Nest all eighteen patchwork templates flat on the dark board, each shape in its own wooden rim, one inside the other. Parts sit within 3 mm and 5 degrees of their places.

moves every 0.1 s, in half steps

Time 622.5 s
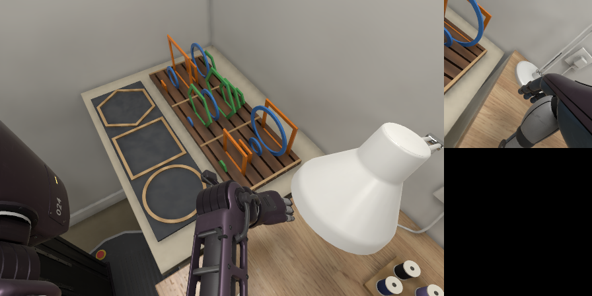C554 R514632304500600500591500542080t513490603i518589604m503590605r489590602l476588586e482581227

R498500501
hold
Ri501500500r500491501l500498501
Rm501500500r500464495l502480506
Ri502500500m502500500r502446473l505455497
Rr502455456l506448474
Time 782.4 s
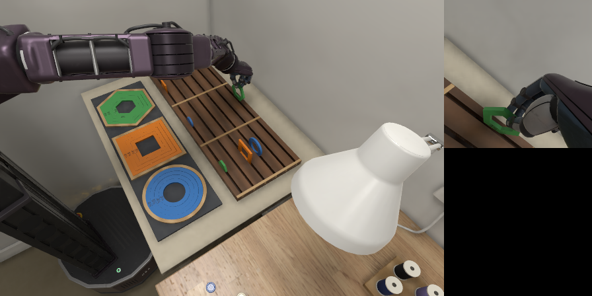C554 R507650427500600501585499552002t513532604i521546605m506547605r492533551l483533546e468572359

Rr500500498l500500498
hold
Rt502512496r500500498l500501498
R487494499497500501500
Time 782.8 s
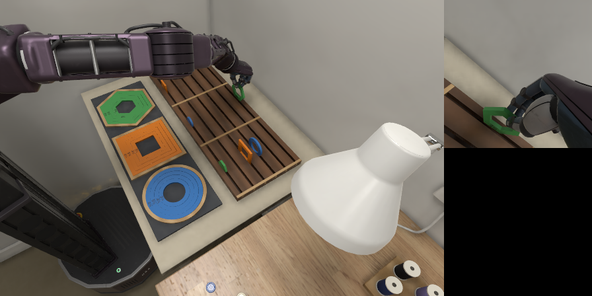C554 R507650427500600501585500552002t513532604i521546605m506547605r492533549l482533544e468571359

R468484498495500507500e503480499
R442480499494500510500e503472497
R415482499490500515500r500501499l500501499
R396486498488500519500
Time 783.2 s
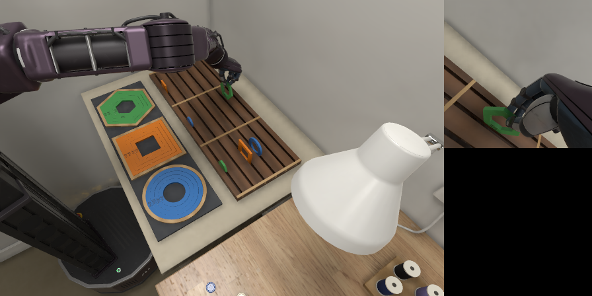C554 R495647427492600495585509552002t513532604i521546605m506546605r492534548l482534543e468567358

R387492497488500521500
R387496497486500520500
R385500498486498520500i498494498r499501500e498488516
R385500498488498521500e496490522
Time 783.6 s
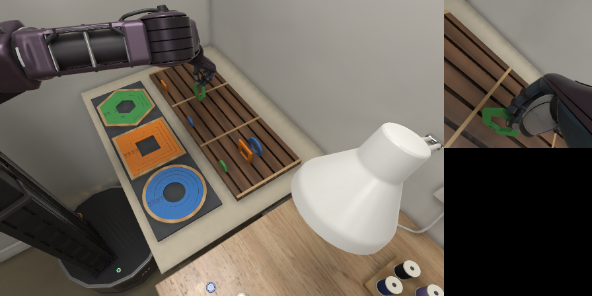C554 R475646426480597488583523551002t513532604i521546605m506546605r492534548l482535543e468564360

R386502496487500523500
R386504496485500522500
R387506497486500520500r500501499
R387508499488500521500e488504541
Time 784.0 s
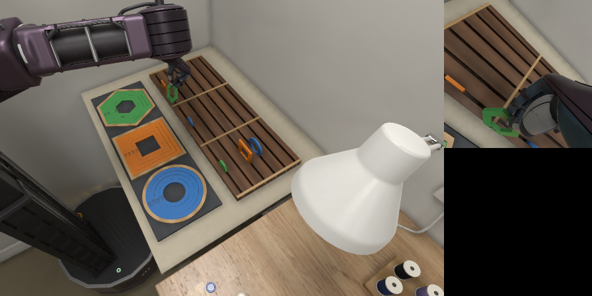C554 R450647425465591479578541548002t513532604i520546605m506546605r491535547l482535543e467565365

R387510499488500521500
R387510497488500521500
R387512497486500520500
R388516495486500520500
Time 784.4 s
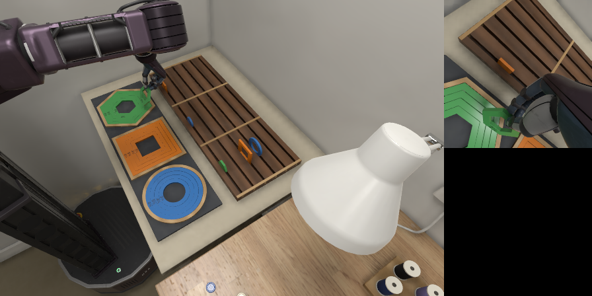C554 R428649424453583471571555543002t513532604i520546605m506546605r491536547l482535543e464567374

R389520498488500521500
R403522496488500519500
R426526497492500516500
R455522500494500510500
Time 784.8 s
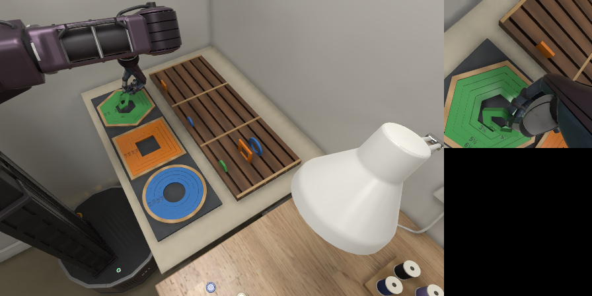C554 R411653424445576465565565540002t513532604i520546605m506546605r491536547l482535543e459574382

R478512500
hold
hold
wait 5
R503508503500502500500e499498502
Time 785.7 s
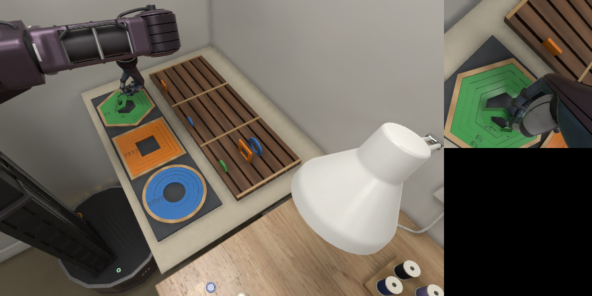C554 R409655424443574465563567539002t513532604i520546605m506546605r491536547l482535543e458576383

R506516507500504500500
R506520507
R501522503501502498500
R501524503
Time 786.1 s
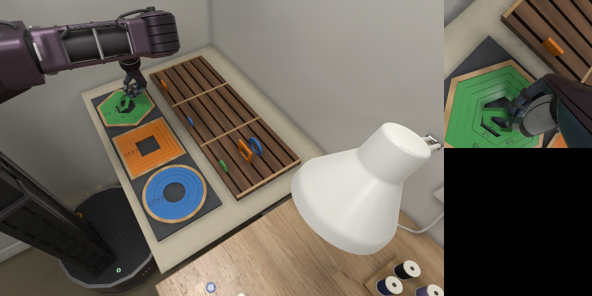C554 R410658425442574466564567537002t513532604i520546605m506546605r491536547l482535543e458577384

R503526503t502510497i499496499m499496499
R505524504t501503499i500499499m500499499
R501520503t500499500i500501500m500501500
R499514502502500494500t500496500i500502499m500503499
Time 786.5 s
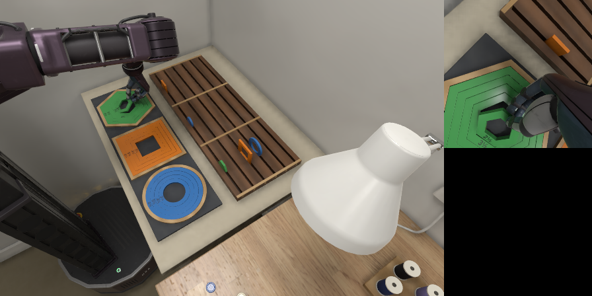C554 R411663425442574466564567537003t513531604i521547606m506547605r491536547l482535543e457581384

R496508500507500488500t500494500i500504500m500505500
R494506498512500479500t499493500i500507500m500505500r500500503l500500502
R494504498518500470500t499496500i499505500r500499503l500499502
R496502499519500467500i499502500r500498506l501498505
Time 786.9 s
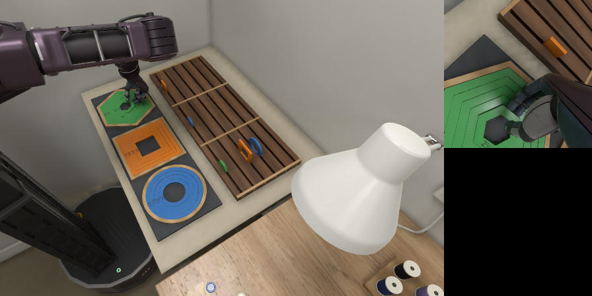C554 R412665425452583472572555542015t513525604i520553606m506553605r491535549l482535544e456581385

R497500501519500467500t500501500r500500504l500499503e484496524
R497500501516500476500m499500500r500500503
R494500500r500500502l500500501
R489500496501500496500r500500502l500500501
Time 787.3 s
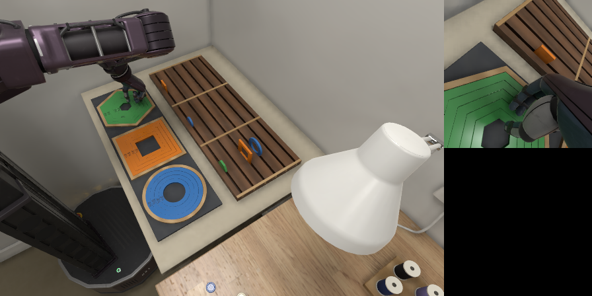C554 R412665426467592481580538547015t513526604i520553606m505553605r492535553l482533547e454580388

R488500493
Rr500500501l500500501
R494500498l500500501
Rr500499501
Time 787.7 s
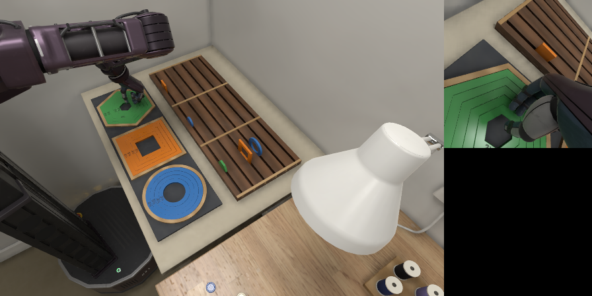C554 R410665425467592481580538547015t513526604i520553606m505553605r492534555l482533549e453581389

Rl501500501
hold
R508494495501500498500
R526484489501500496500l500500501
R553474475505500493500
R576470459505500491500e545460438
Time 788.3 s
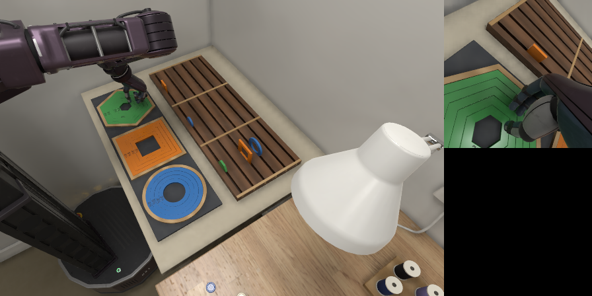C554 R414663423469593482580536547015t513526604i520553606m505553605r492534556l482533550e457578385

R592472446505500491500e551454419
R596476441505500491500e546460409
R595478443505500491500
R595480443504498489500e535486383
